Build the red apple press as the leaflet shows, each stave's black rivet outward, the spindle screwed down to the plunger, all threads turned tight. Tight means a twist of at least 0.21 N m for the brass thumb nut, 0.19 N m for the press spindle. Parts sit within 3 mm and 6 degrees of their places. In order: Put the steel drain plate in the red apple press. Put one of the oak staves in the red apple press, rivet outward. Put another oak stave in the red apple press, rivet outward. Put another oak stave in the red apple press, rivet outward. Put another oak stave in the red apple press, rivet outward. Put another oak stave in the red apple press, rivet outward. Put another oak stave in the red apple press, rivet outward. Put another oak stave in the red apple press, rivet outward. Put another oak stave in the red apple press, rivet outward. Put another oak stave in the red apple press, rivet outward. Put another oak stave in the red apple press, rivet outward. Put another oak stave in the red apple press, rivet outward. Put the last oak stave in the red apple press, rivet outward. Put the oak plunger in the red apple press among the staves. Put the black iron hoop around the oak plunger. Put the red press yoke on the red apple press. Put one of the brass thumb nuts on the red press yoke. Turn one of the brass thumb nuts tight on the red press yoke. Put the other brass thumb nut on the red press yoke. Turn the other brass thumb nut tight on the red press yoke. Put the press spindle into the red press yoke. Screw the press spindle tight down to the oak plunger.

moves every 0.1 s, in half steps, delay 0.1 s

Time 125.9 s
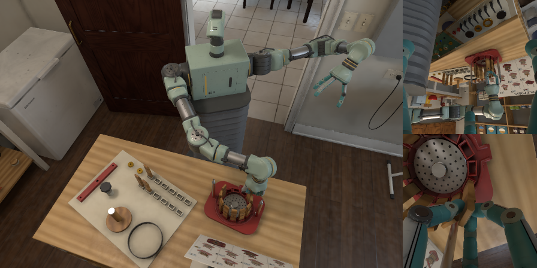C554 R545780369495600505596504527005t500484646i506504644m492505644e486720401 L633728465451582469581529449142t500582647i571459647m429459647e646717541

R497526504
R496530502
R496524502
hold
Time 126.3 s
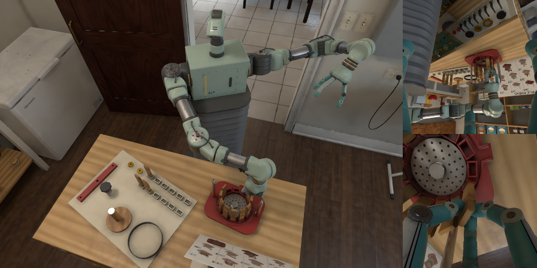C554 R545783369495600505596504527005t500484646i506504644m492505644e486723401 L633728465451582469581529449142t500582647i571459647m429459647e646717541

hold
hold
Rt499515493i499496499m504490496
Rt500505498i500497500m501496499
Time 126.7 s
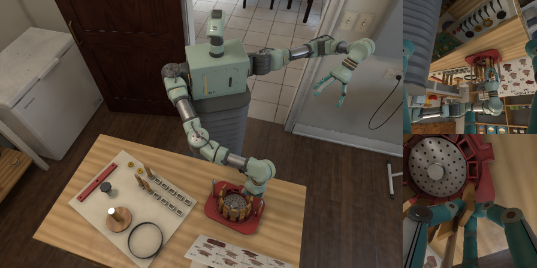C554 R545785369495600505596504527006t500484646i506505644m492505644e486724402 L633728465451582469581529449142t500582647i571459647m429459647e646717541

R497500504t500499500i501500500m499500500
Rt500498500i502501500m498501500
Rt500497500i503501500m497502500
Rt500497499i504502500m495502500
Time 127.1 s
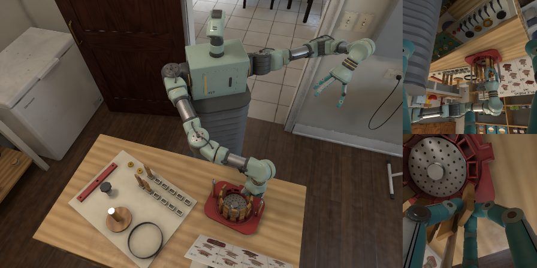C554 R545785369494600505596504527009t500482647i507506644m492506644e487724402 L633728465451582469581529449142t500582647i571459647m429459647e646717541

Rt500493500i511505502m488506502
Ri511505502m486507503
Rt500497500m485508503
Ri505503501m490505503
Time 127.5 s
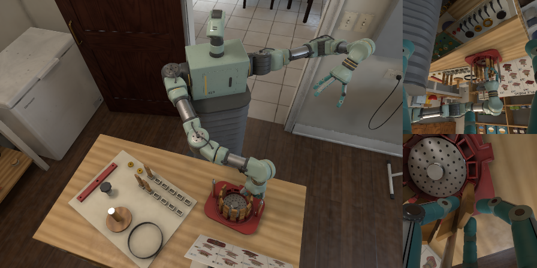C554 R545785369495600505596504527027t500475647i517510645m482511645e486724402 L633728465451582469581529449142t500582647i571459647m429459647e646717541

R496490502i502501501m498501501
R496458502t500504499i495497499m507496499
R492416502500496500500t500502500i499499501m503498500
R471376501499490498500t500503499i497498498m504498498
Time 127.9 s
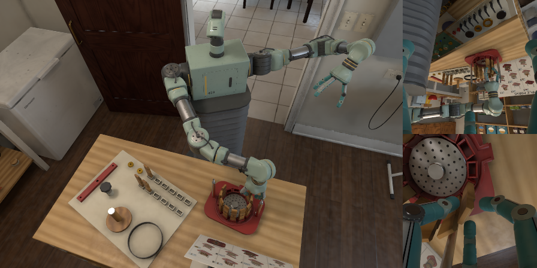C554 R545783369495600505596504527029t500477646i518510646m479512646e486723401 L633728465451582469581529449142t500582647i571459647m429459647e646717541

R445356501501484497500t500508497i491495495m510495495
R404366501501480497500t500500501i502501501m501500501
R368386499501476497500i504502502m499501502
R340418502501476497500
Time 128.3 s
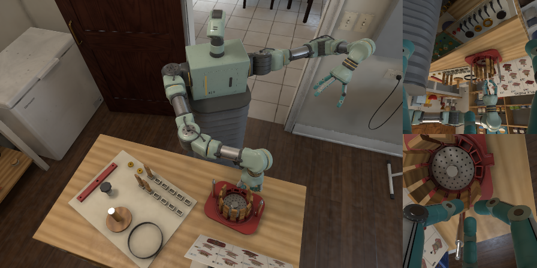C554 R537763369495600504594503535019t500481645i514508645m484509645e478711398 L633728465451582469581529449142t500582647i571459647m429459647e646717541

R325444503501474497500
R318468511501474497500m499500500e322490502
R316486517501474497500
R316502526499476498500
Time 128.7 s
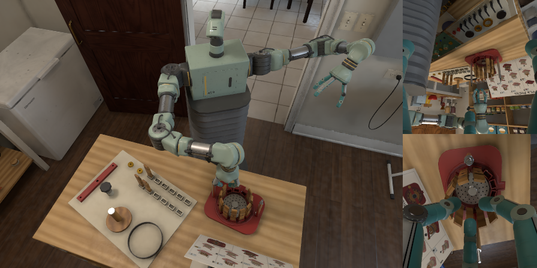C554 R510754369497600503588501548027t500478647i519511646m481511647e452704395 L633728465451582469581529449142t500582647i571459647m429459647e646717541

R318516534499476498500
R320528539499476498500
R321538541499476498500
R322544543499476498500
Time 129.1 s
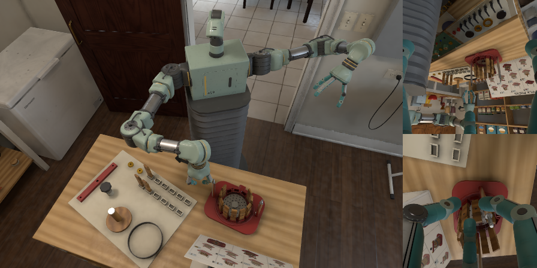C554 R483757373498600502581501559027t500478647i519511646m481511646e424706401 L633728465451582469581529449142t500582647i571459647m429459647e646717541

R324548542501474497500
R324552542501474497500
R326554541499474498500
R327558538499476498500
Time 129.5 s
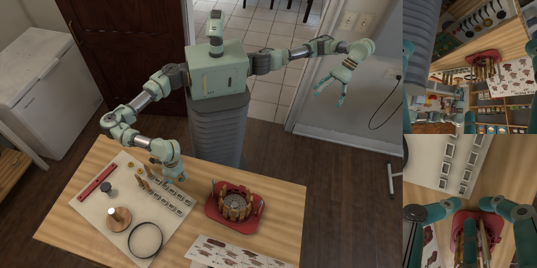C554 R456765379499600501572500569027t500478647i519511646m481511646e399710414 L633728465451582469581529449142t500582647i571459647m429459647e646717541

R330560536499476498500
R337564533499476498500
R352564530497478499500
R395548522
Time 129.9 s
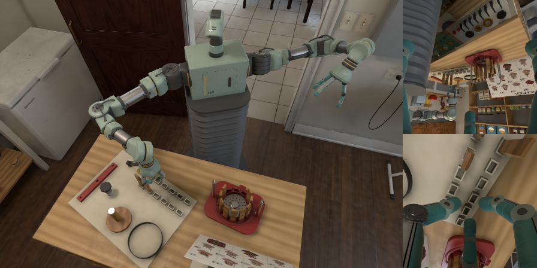C554 R430774384500600501563499578027t500478647i519511646m481511646e382713432 L633728465451582469581529449142t500582647i571459647m429459647e646717541

R439526513498492501500
hold
hold
hold
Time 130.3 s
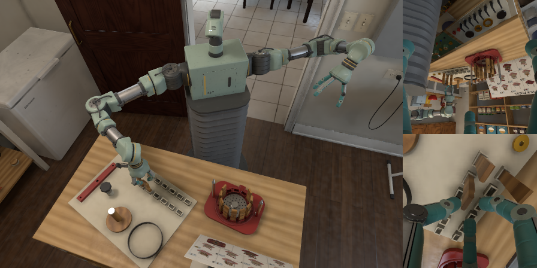C554 R419779386500600500558500581028t500478647i519511646m481511646e376715441 L632728465451582469581529449142t500582647i571459647m429459647e646717541

R499498503
R497502504
R497514504
R499532503
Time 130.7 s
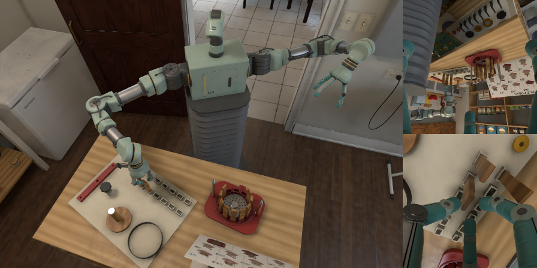C554 R419779386500600500559500581028t500478647i519511646m481511646e375715441 L633728465451582469581529449142t500582647i571459647m429459647e646717541

R501544502
R501548502
R499536503
hold
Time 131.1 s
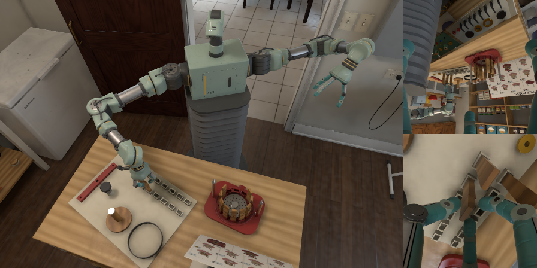C554 R419786386500600500559500581028t500478647i519511646m481511646e376717441 L633728465451582469581529449142t500582647i571459647m429459647e646717541

hold
Rt500505500i497498500m503498500
Rt500506500i496498500m504498500
Rt500506500i496498500m504498500
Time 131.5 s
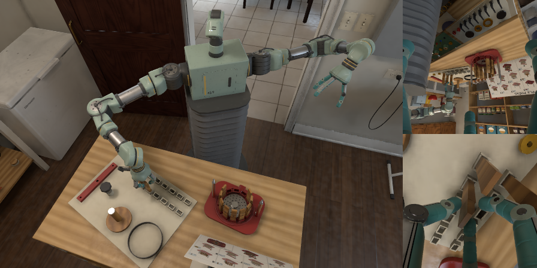C554 R419788386500600500559500581025t500480647i518510647m482510647e376718441 L633728465451582469581529449142t500582647i571459647m429459647e646717541

Rt500506500i496498500m504498500
Rt500506500i496498500m504498500
Rt500504500i496498500m504497500
Rt500504498i496497498m504497498
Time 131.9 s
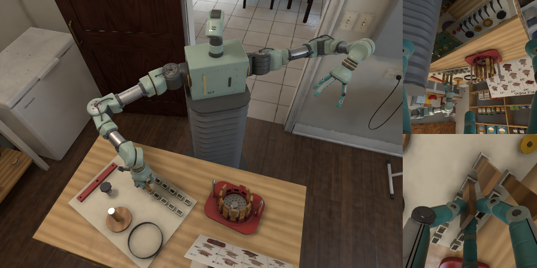C554 R419788386500600500559500581016t500486648i514509647m486509647e376718441 L633728465451582469581529449142t500582647i571459647m429459647e646717541

Rt500509494i489492493m511493493
Rt500514492i484489490m515490490
Rt500512494i489491493m509493494
Rt500512494m504493497
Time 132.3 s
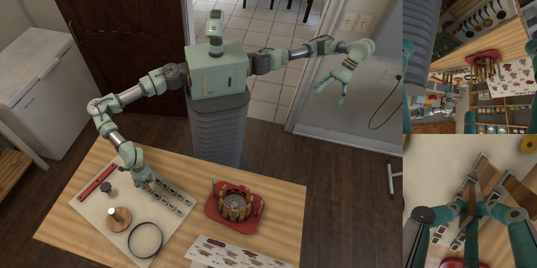C554 R419788386500600500559500581007t500487647i508508644m494508644e376718441 L633728465451582469581529449142t500582647i571459647m429459647e646717541

Ri497492497m501492498
Rt500513493i497491496
Rm502491497
Rt500514493i497490496
Rt500514492m502490496
Rt500515492i497489496
R498492501i497489495m503489496
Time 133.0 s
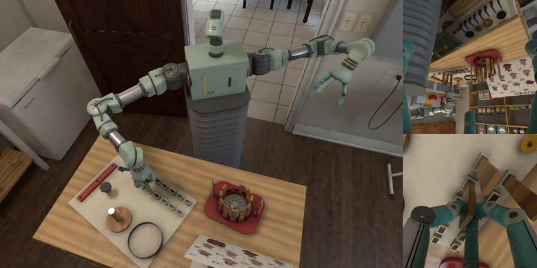C554 R419788386500600500559500581007t500487647i507507644m493507644e376718441 L633728465451582469581529449142t500582647i571459647m429459647e646717541

R500460500m502489496
R505422502i496488495
R530390507i497488495
R562376516500502500500m502488496
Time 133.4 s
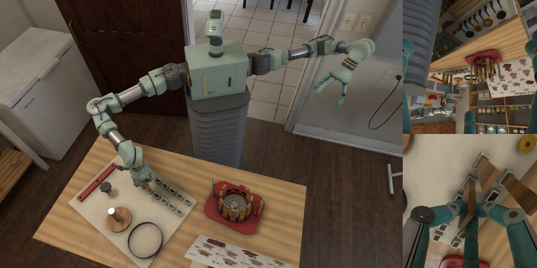C554 R419784386500600500559500581006t500486647i507507644m493507644e376716441 L633728465451582469581529449142t500582647i571459647m429459647e646717541

R603392522t500516491i497488495
R636418526501504502500t500518490i496487494m503488495
R658448525501504502500i497487495m502488496e571482406
R669468525499504503500
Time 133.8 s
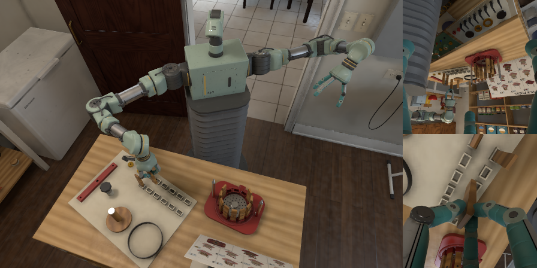C554 R432767388500600499559501580006t500486647i507506644m493506643e379712435 L633728465451582469581529449142t500582647i571459647m429459647e646717541

R672480521498504501500
R674488520498504501500
R676492516i498487496m501487497
R677498514499504498500
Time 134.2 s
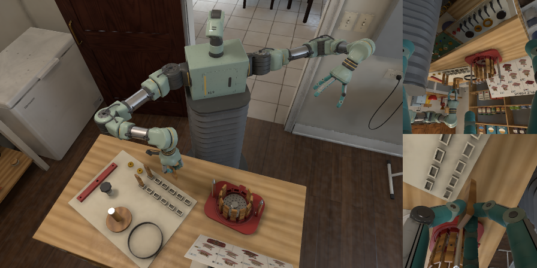C554 R459763391498600499561502579006t500486647i508506644m493506644e394710418 L633728465451582469581529449142t500582647i571459647m429459647e646717541

R677500509499504498500
R675504506499504498500
R674506499500504500500
R673510491500504500500
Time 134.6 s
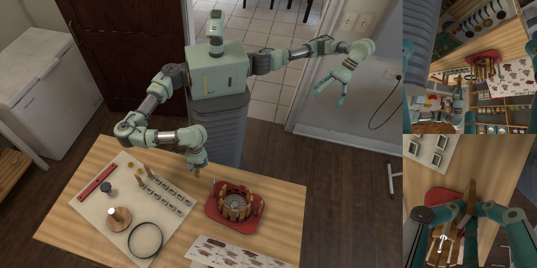C554 R486763392498600498563502578006t500486647i508506644m493506644e418712403 L633728465451582469581529449142t500582647i571459647m429459647e646717541

R671514479498504501500
R669518466497504499500
R664526451497504499500
R654534441497504499500
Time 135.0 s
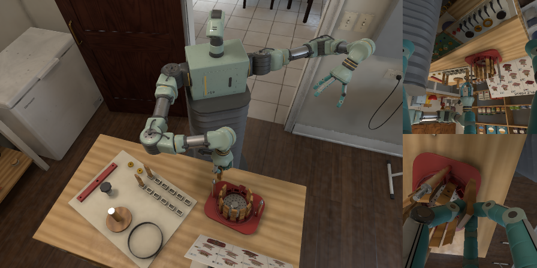C554 R513765390497600498565503576006t500486647i508506644m493506644e445713396 L633728465451582469581529449142t500582647i571459647m429459647e646717541

R630548441t500519489
R599556452497502499500
R559544470
R528526484
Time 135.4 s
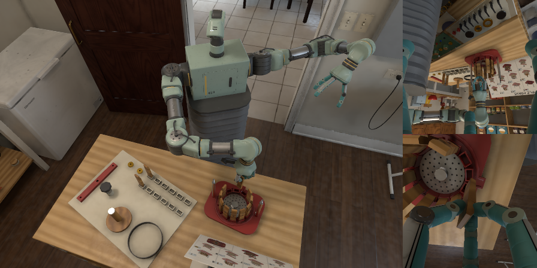C554 R536772381497600498566503575006t500486647i508506644m493506644e468716396 L633728465451582469581529449142t500582647i571459647m429459647e646717541

hold
hold
hold
hold
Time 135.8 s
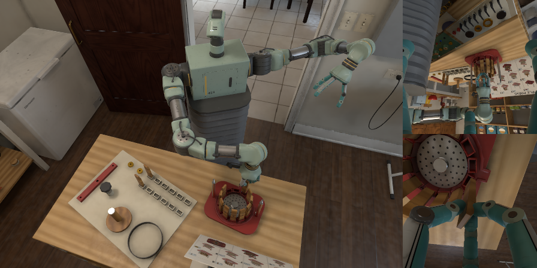C554 R540776379497600498566504575006t500485647i508506644m493506644e472718397 L633728465451582469581529449142t500582647i571459647m429459647e646717541

hold
hold
R493502499496502497500
R490508498496502496500
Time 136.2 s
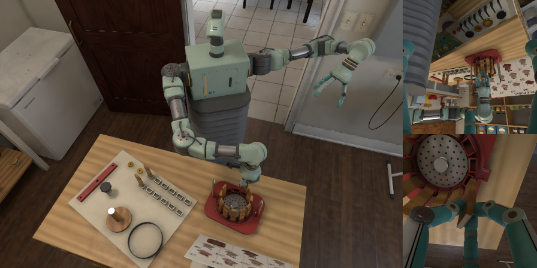C554 R540776379498600497566504575006t500485647i508506644m493506644e472718397 L633728465451582469581529449142t500582647i571459647m429459647e646717541

R490512498
R494510501
R496508502
R498506501
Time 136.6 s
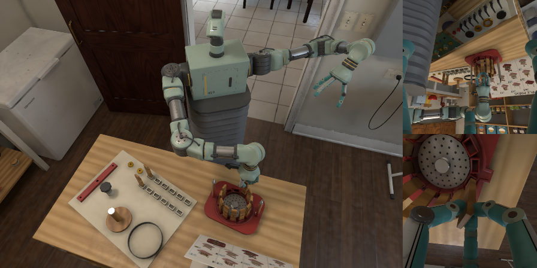C554 R539777378499600496567504574006t500485647i508506644m493506644e470719397 L633728465451582469581529449142t500582647i571459647m429459647e646717541

R498506501
R498506501
R497506504
R497506504
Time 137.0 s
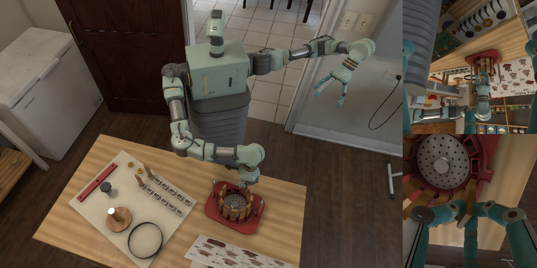C554 R539779378499600496567504574006t500485647i508506644m493506644e470720397 L633728465451582469581529449142t500582647i571459647m429459647e646717541

R497512504t500517491i489492491m511492491
R496518502
R496526502
R496530502
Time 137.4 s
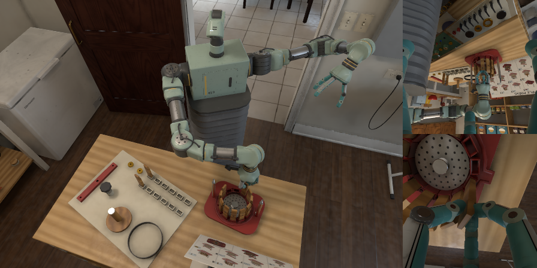C554 R539781378499600495567504574005t500486647i506506643m494507643e470722397 L633728465451582469581529449142t500582647i571459647m429459647e646717541

R497524504t500516492i491491493m509490493
hold
hold
hold
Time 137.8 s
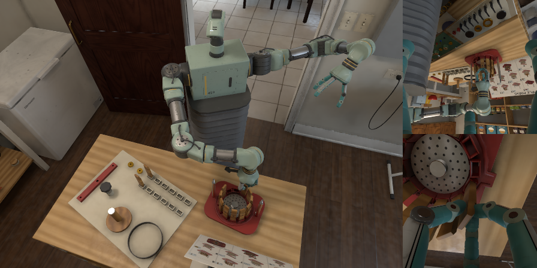C554 R539785378499600495567504574005t500486646i506507643m494507643e470724397 L633728465451582469581529449142t500582647i571459647m429459647e646717541

Rt500512494i493493495m507493495
Rt500504498i498497498m502497498
Rt500499500i501500500m499500500
Rt500498500i502501500m498501500
Rt500497500i503502500m497502500
Rt500497499i504502500m496502500
Rt500492500i510504502m490504502
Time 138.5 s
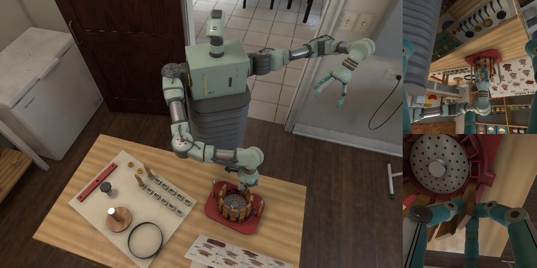C554 R539785378499600495567504574010t500483647i508508643m493508643e470725397 L633728465451582469581529449142t500582647i571459647m429459647e646717541

Ri509503503m490503503
Rt500496500i508502503m491502503
Rt500499500i505501502
R498490501t500501500i502500501m499500501
